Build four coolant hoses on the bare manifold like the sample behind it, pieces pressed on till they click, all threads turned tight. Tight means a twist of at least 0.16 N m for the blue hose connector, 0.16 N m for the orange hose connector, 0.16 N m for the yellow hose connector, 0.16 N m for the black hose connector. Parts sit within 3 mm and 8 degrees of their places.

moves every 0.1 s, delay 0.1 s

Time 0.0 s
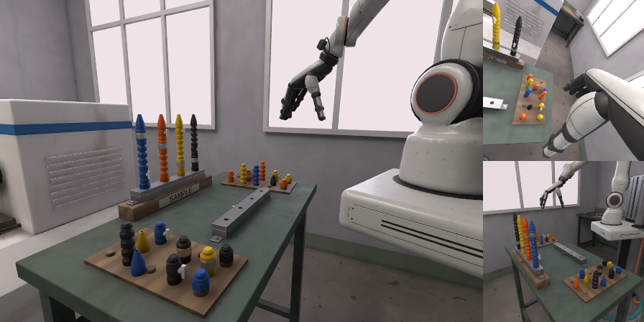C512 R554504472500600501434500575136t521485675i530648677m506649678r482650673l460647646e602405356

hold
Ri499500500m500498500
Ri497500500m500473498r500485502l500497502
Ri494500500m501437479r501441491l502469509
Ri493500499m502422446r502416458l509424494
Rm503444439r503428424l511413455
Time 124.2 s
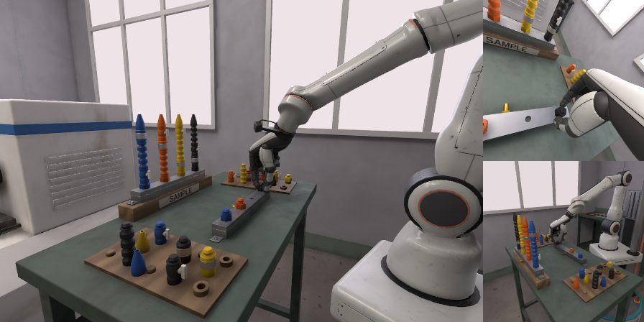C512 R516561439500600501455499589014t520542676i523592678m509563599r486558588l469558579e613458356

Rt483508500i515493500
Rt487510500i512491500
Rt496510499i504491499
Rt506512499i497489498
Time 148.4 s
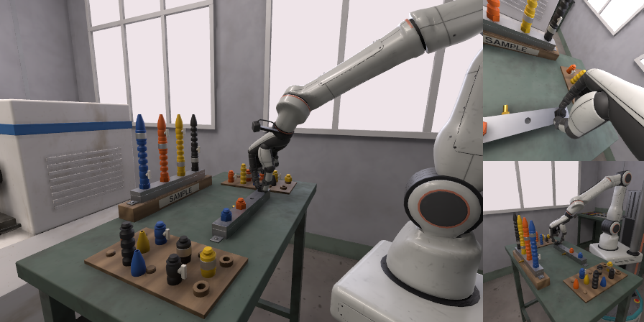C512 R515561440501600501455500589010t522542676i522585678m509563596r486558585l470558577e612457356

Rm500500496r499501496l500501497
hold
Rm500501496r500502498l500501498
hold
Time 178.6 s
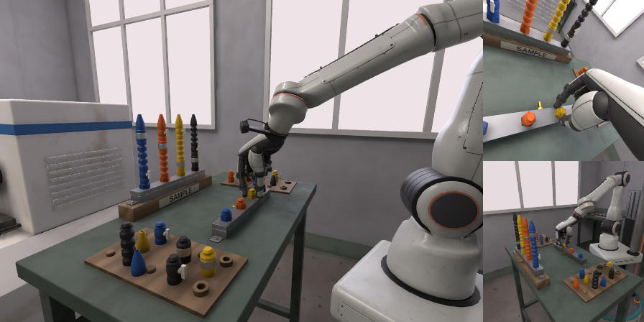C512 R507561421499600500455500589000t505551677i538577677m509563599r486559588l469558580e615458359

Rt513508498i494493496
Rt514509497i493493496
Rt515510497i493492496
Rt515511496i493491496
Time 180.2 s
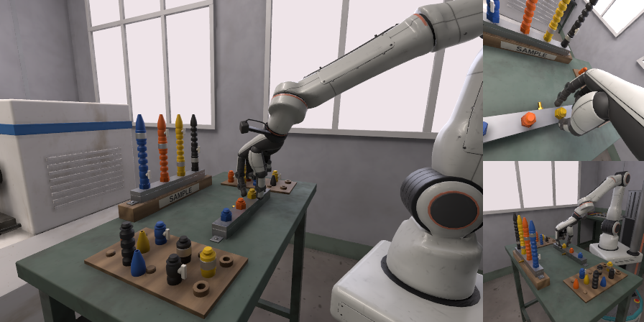C512 R506561422499600500455500589009t507544677i538585678m509563599r486559588l469558580e615458359

Rt510513498i493487496
Rt512509500i495491498
Rt512508499i495492497
Rt513508499i495493497
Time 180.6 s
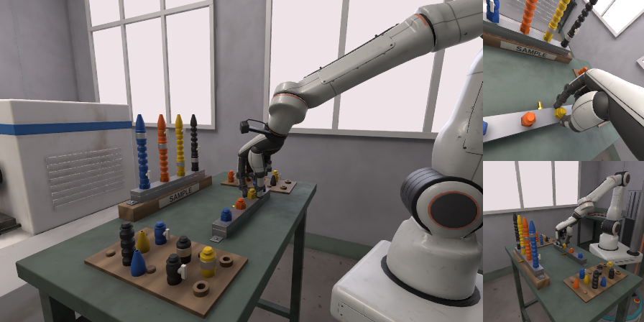C512 R507561422499600500455500589000t505551676i537577677m509563599r486559588l469558580e615458359

Rt513509497i493493496
Rt514510497i493492496
Rt515511496i493491495
Rt515513496i494490496
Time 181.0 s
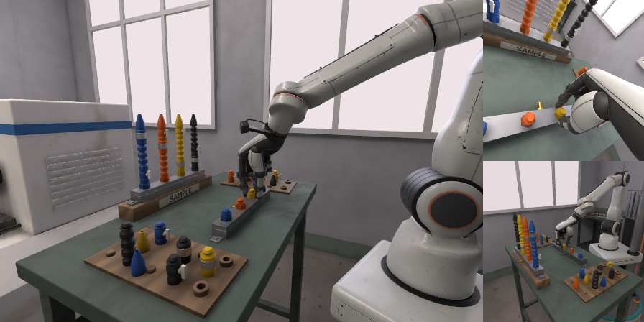C512 R506561422499600500455500589005t510546677i532581678m509563599r486559588l469558580e615458359

Rt514514496i494489496
Rt512515496
Rt506501499i497501500
Rt504498499i499504500
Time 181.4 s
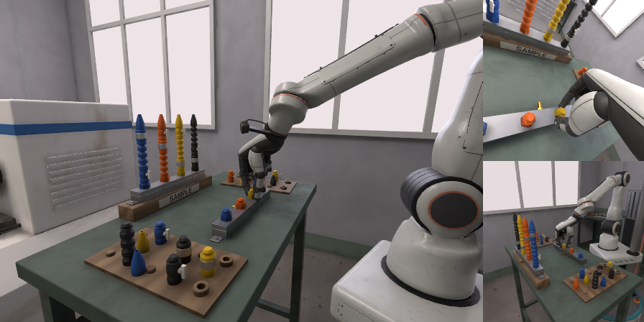C512 R506561422499600500455499589010t519543677i523585678m509563599r486559588l469558580e615458359

Rt502497499i499505500
Rt497498500i503503500
Rt489501500i510500500
Rt483506500i516495500
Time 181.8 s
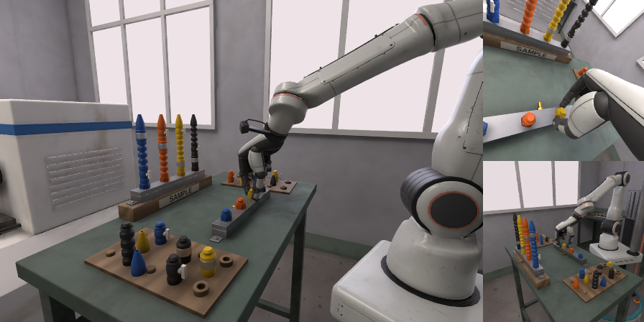C512 R506561422499600500455500589015t522540676i522589678m509563599r486559588l469558580e615458359

Rt483509500i516492500
Rt491510499i508491499
Rt502512499i500489498
Rt509513499i493487497
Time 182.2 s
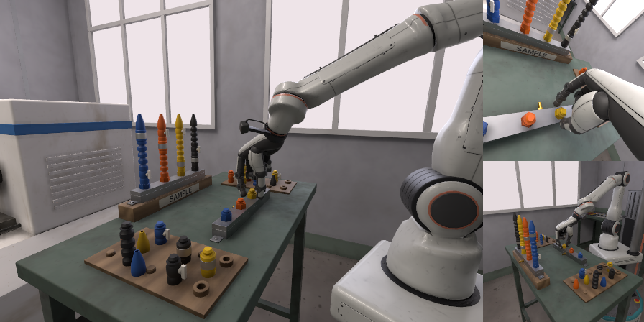C512 R506561422499600500455500589006t504546677i540584678m509563599r486559588l469558580e615458359

Rt511513498i493488496
Rt512508499i495492497
Rt512508499i495493497
Rt513508498i494493496
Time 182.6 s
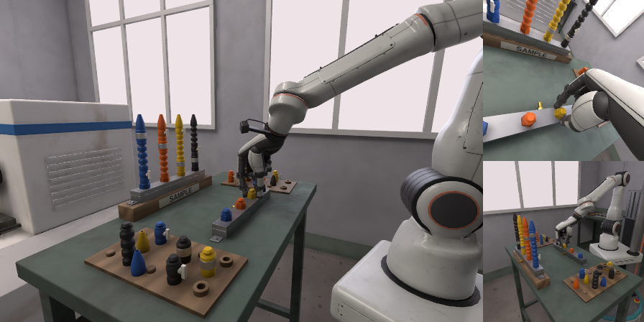C512 R506561421499600500455500589000t505551676i537577678m509563599r486559588l469558580e615458359

Rt514509498i493493496
Rt515510497i493492496
Rt515511496i493491496
Rt515513496i494489496
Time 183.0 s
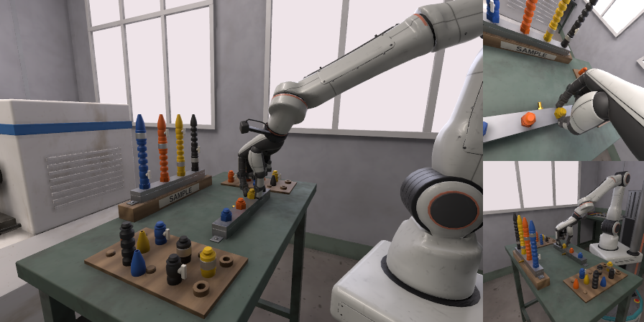C512 R506561422499600500455500589005t509546677i532582678m509563599r486559588l469558580e615458359

Rt513515496i496488496
Rt511516496
Rt505500499i498503500
Rt504497499i499505500
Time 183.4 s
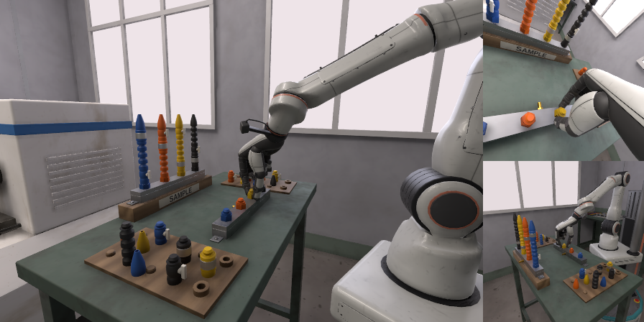C512 R507561422499600500455499589010t520543677i523585678m509563599r486559588l469558580e615458359

Rt500497499i500504499
Rt492499500i507502500
Rt484504500i514497500
Rt482508500i517493500
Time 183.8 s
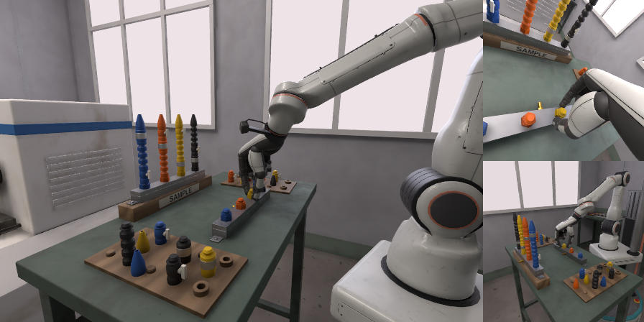C512 R506561422499600500455500589015t521540676i524589678m509563599r486559588l469558580e615458359

Rt488510500i512491500
Rt498511500i503490499
Rt506512499i495488497
Rt510513498i492486496
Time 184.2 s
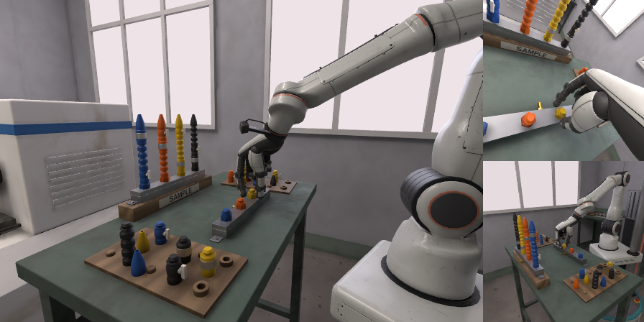C512 R506561422499600500455500589001t503549677i541580678m509563599r486559588l469558580e615458359

Rt512509499i495492497
Rt512508499i495493497
Rt513508498i495493496
Rt514509497i494493496
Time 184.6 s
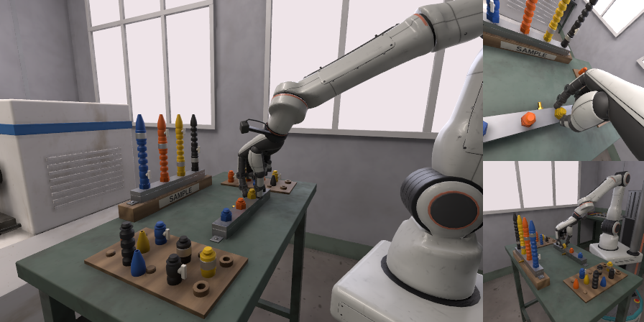C512 R506561422499600500455500589000t506549677i537578678m509563599r486559588l469558580e615458359

Rt514510497i493492496
Rt515511496i493491496
Rt515513496i493490496
Rt514514496i495489496
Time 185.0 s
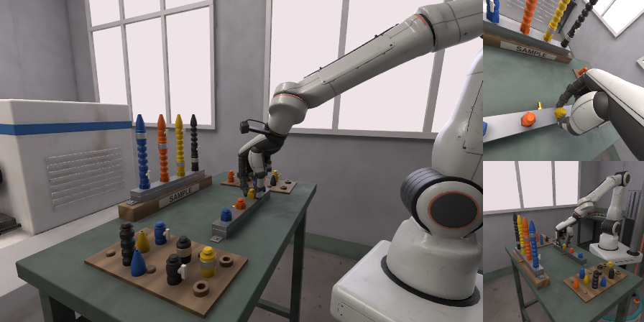C512 R506561422499600500455500589007t512545677i530583678m509563599r486559588l469558580e615458359

Ri497488496
Rt506501499i497502500
Rt504498499i498504500
Rt502497499i499505500
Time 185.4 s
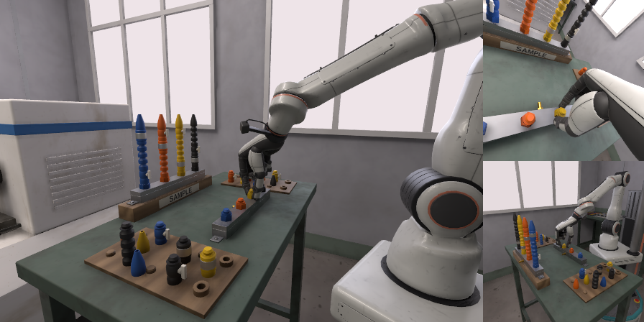C512 R506561422499600500455499589010t520542677i523585678m509563599r486559588l469558580e615458359

Rt495498500i504503500
Rt487502500i512499500
Rt482507500i517494500
Rt484509500i515491500
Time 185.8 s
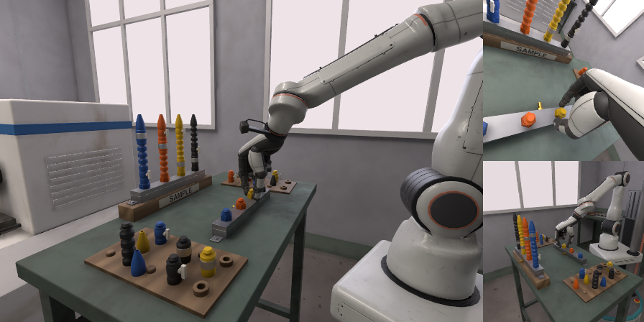C512 R506561422499600500455500589015t517540676i527590678m509563599r486559588l469558580e615458359

Rt493511500i506491499
Rt503512499i497489497
Rt510513498i493487496
Rt513509499
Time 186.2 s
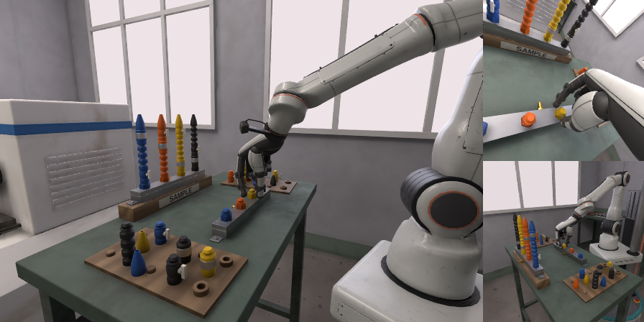C512 R506561422499600500455500589000t503550677i539578677m509563599r486559588l469558580e615458359

Ri495492498
Rt513508499i495493497
R500500500t513509498i493493497
Rt514509497i493492496
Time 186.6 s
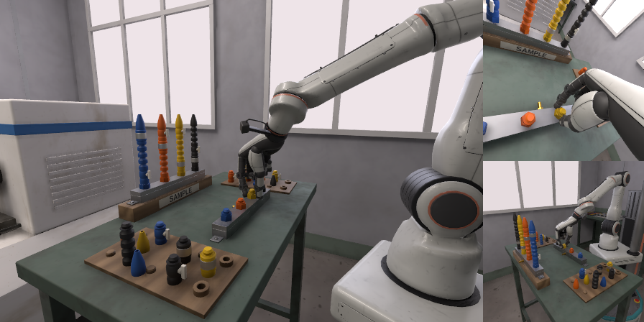C512 R507561422499600500455499589000t507549677i536578678m509563599r486559588l469558580e615458359

Rt515510496i492492495
Rt515512496i493490496
Rt514514496i494489496
Rt513515496
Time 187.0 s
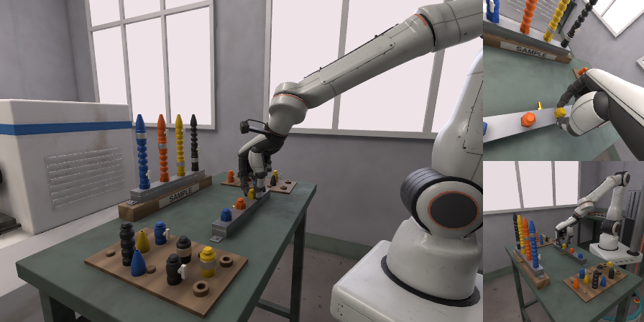C512 R506561422499600500455499589007t512544677i529583678m509563599r486559588l469558580e615458359

Rt507501499i497501500
Rt505499499i499503500
Rt502497499i499505499
Rt498498500i502503500
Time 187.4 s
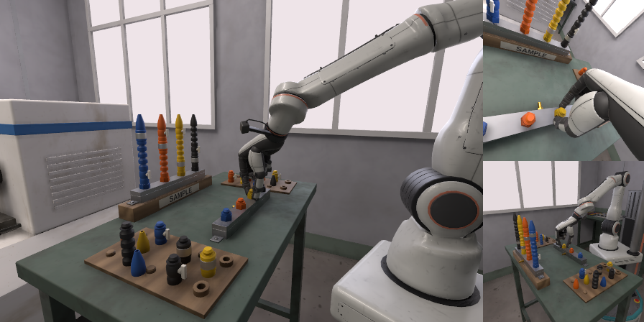C512 R506561422499600500455499589012t522542676i522587678m509563599r486559588l469558580e615458359

Rt490500500i508501500
Rt483505500i515496500
Rt482509500i516492500
Rt489510500i510491500
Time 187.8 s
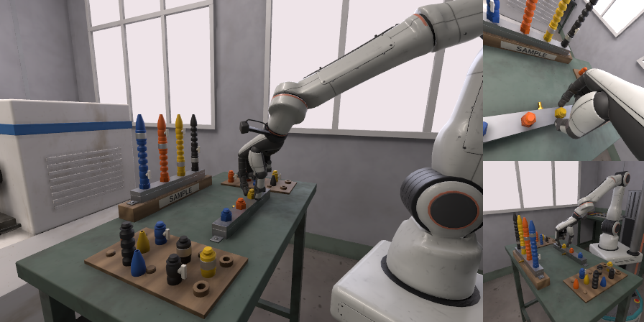C512 R506561422499600500455500589014t513541676i530589678m509563599r486559588l469558580e615458359

Rt500511499i501490498
Rt509512499i495487497
Rt511513498i493487496
Rt512508499i495492497
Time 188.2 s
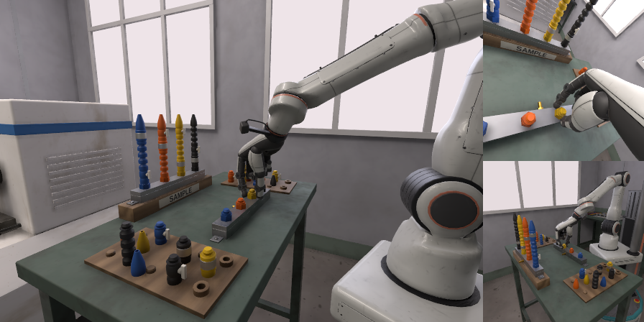C512 R507561422499600500455500589000t504551676i538577677m509563599r486559588l469558580e615458359

Rt512508499i494493497
Rt513508498
Rt514509497i493493496
Rt515510497i493492496
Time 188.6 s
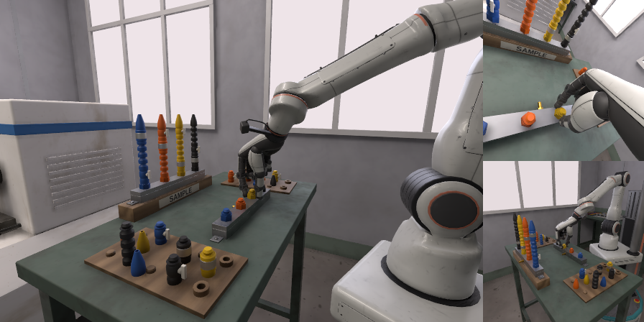C512 R506561422499600500455499589001t507548677i535579678m509563599r486559588l469558580e615458359

Rt516511496i493491495
Rt515513496i494489496
Rt513514496i495488496
Rt511516496
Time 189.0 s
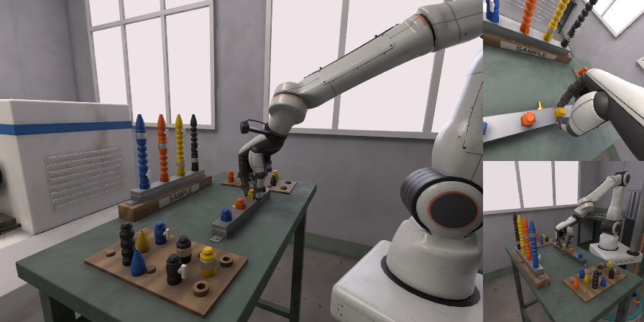C512 R507561422499600500455499589009t516543677i526584678m509563599r486559588l469558580e615458359

Rt505500500i498502500
Rt503497499i499504499
Rt501497499i500504499
Rt494499500i506502500
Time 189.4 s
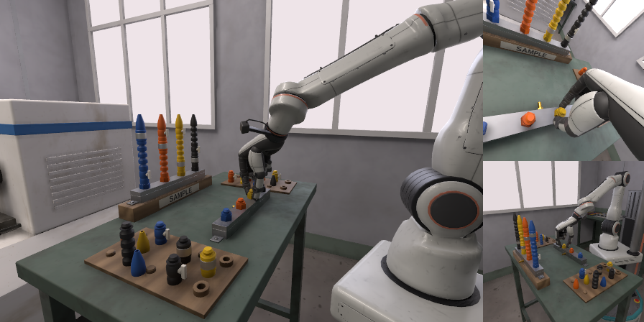C512 R507561422499600500455499589011t522542677i522587678m509563599r486559588l469558580e615458359

Rt486503500i513498500
Rt482508500i517493500
Rt486510500i513491500
Rt495511499i504491499
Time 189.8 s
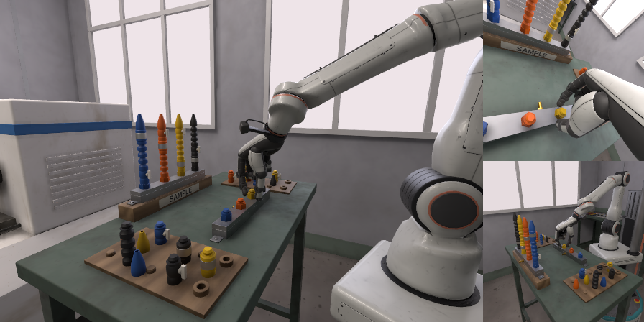C512 R506561422499600500455500589013t513541677i531588678m509563599r486559588l469558580e615458359

Rt505512499i496489498
Rt510513498i493487496
Rt512509500i495491498
Rt512508499i495492497
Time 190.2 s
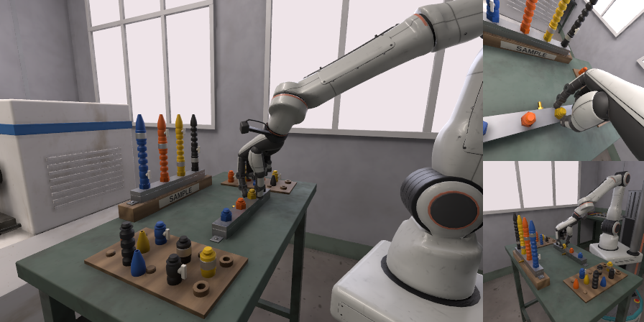C512 R507561422499600500455500589000t505551676i538577677m509563599r486559588l469558580e615458359

Rt513508499i495493497
Rt514509497i494493496
Rt514510497i493492496
Rt515511496i492491495
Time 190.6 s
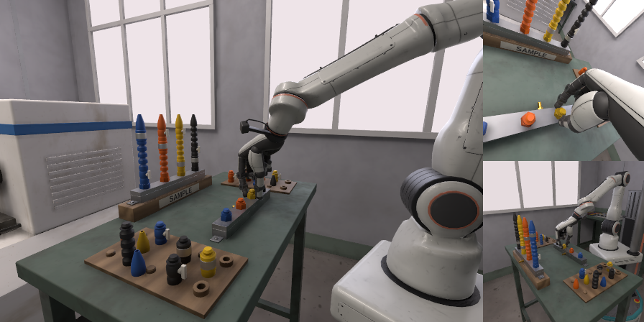C512 R506561422499600500455500589001t507548677i535579678m509563599r486559588l469558580e615458359

Rt515512496i493490496
Rt514514496i494489496
Rt512515496
Rt506501499i497501500
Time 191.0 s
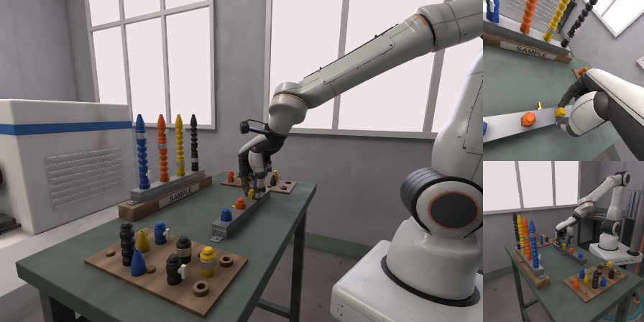C512 R506561422499600500455499589010t517543677i525585678m509563599r486559588l469558580e615458359

Rt504498499i499504500
Rt503497499i500505500
Rt497498500i503503500
Rt489501500i510500500
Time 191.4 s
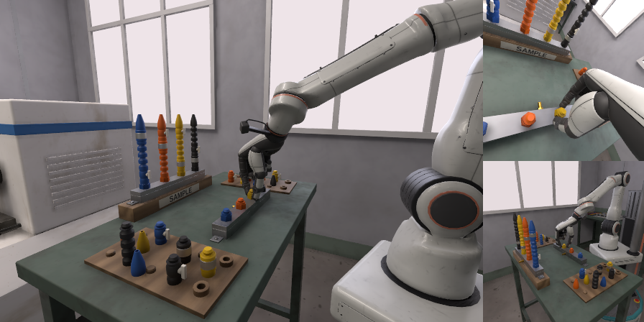C512 R506561422499600500455499589014t523541676i522588678m509563599r486559588l469558580e615458359

Rt483506500i516495500
Rt483509500i516491500
Rt491510500i508491499
Rt501512499i499489498
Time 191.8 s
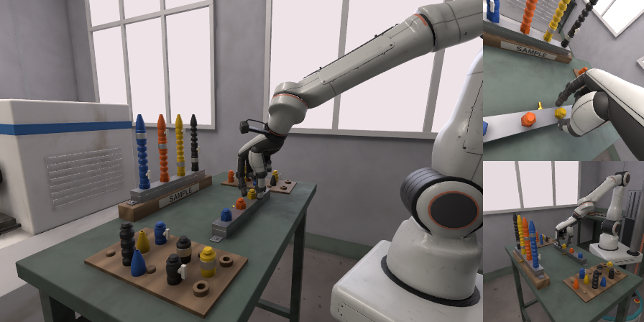C512 R506561422499600500455500589009t506544677i538585679m509563599r486559588l469558580e615458359

Rt509513498i493487496
Rt511513498i493487496
Rt512508499i495492497
Rt513508499i495493497
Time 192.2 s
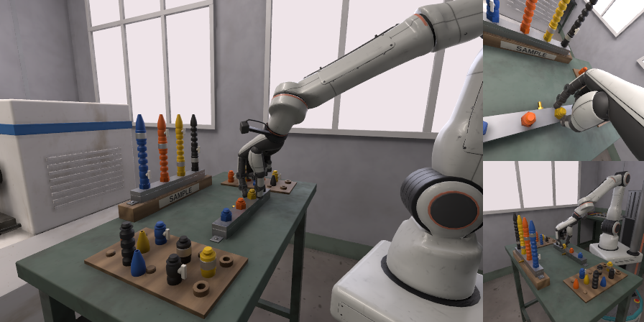C512 R506561421499600500455500589000t505551676i537577677m509563599r486559588l469558580e615458359

Rt514508498i494493496
Rt514509497i493492496
Rt515510497i493492496
Rt515512496i493490496
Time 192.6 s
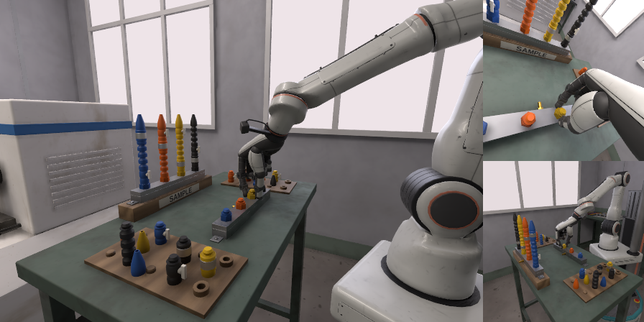C512 R506561422499600500455500589004t509547677i533581678m509563599r486559588l469558580e615458359

Rt515513496i494489496
Ri496488496
Rt511516496
Rt505500499i498503499
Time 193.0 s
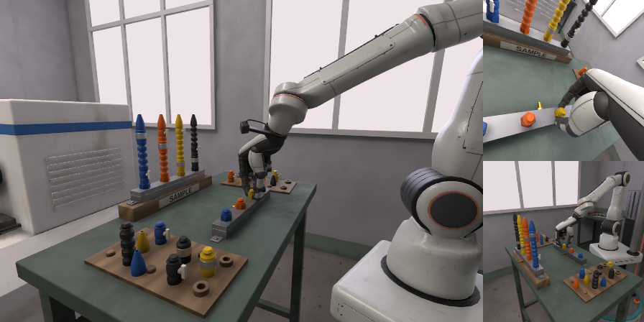C512 R506561422499600500455499589010t518542677i524585678m509563599r486559588l469558580e615458359

Rt503497499i498505499
Rt500497499i500505499
Rt492499500i507502500
Rt484504500i514497500
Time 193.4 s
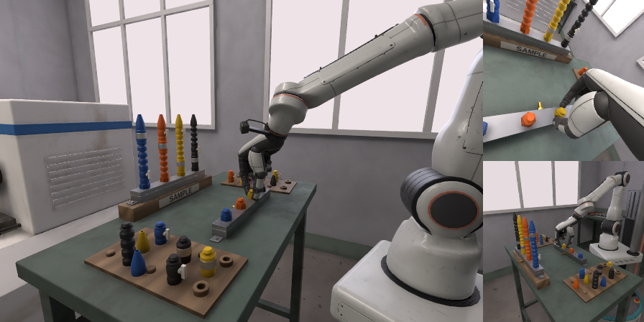C512 R506561422499600500455499589014t523540676i522589677m509563599r486559588l469558580e615458359

Rt482508500i517492500
Rt488510500i512491500
Rt498511499i503490499
Rt507512499i495488498
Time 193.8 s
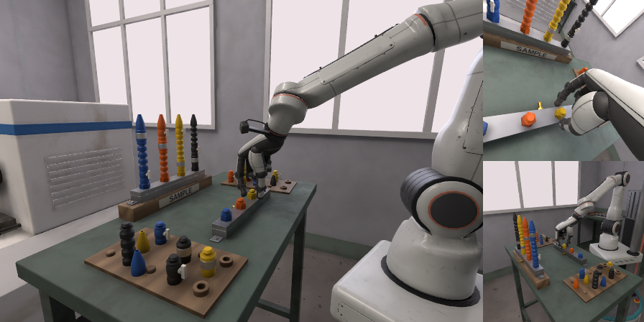C512 R506561422499600500455500589005t504546676i540583678m509563599r486559588l469558580e615458359

Rt511513498i493487496
Rt512509500i495492498
Rt512508499i495492497
Rt513508499i494493497
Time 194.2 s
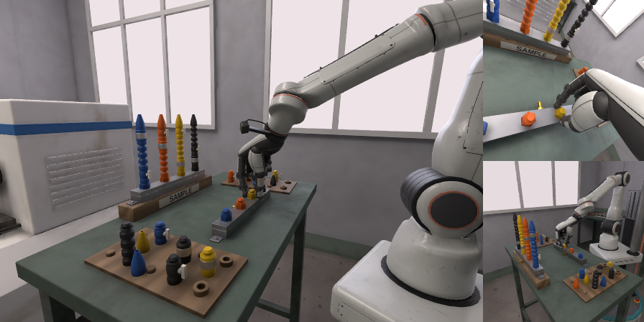C512 R507561422499600500455500589000t505550676i537577677m509563599r486559588l469558580e615458359

Rt513509497i493492496
Rt515510497i493492496
Rt515511496i493491495
Rt515513496i494490496
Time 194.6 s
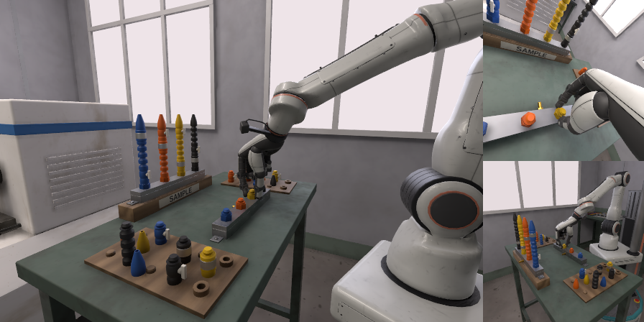C512 R506561422499600500455500589004t509547677i533581678m509563599r486559588l469558580e615458359

Rt514514496i495488496
Ri497487496
Rt506500499i497501500
R500500500t503497499i498504499
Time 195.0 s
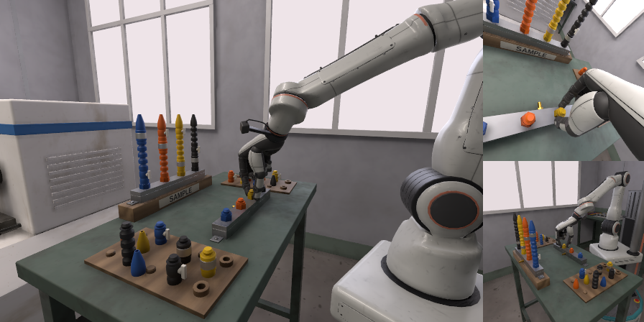C512 R507561422499600500455499589010t519543677i524585678m509563599r486559588l469558580e615458359

Ri499505499
Rt495498500i504503500
Rt487502500i511499500
Rt482507500i517494500
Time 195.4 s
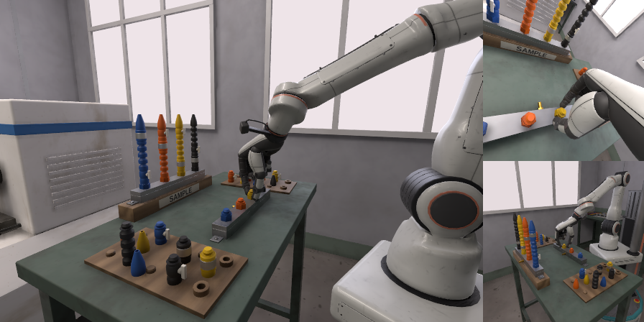C512 R506561422499600500455500589014t523540676i522589677m509563599r486559588l469558580e615458359

Rt484510500i515491500
Rt494511500i507491500
Rt504512499i498489498
Rt510513498i493487496
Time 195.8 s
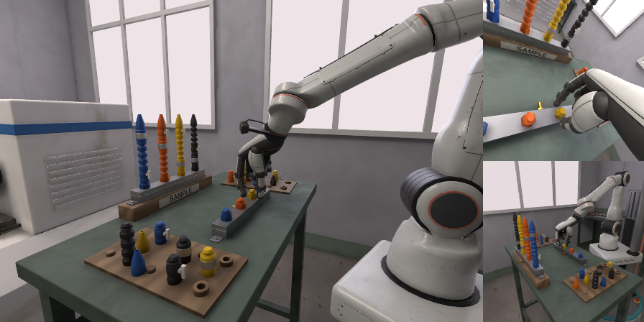C512 R506561422499600500455500589002t503548677i541582678m509563599r486559588l469558580e615458359

Rt513509499
Ri495492497
Rt513508499i495492497
Rt513508498i493493497
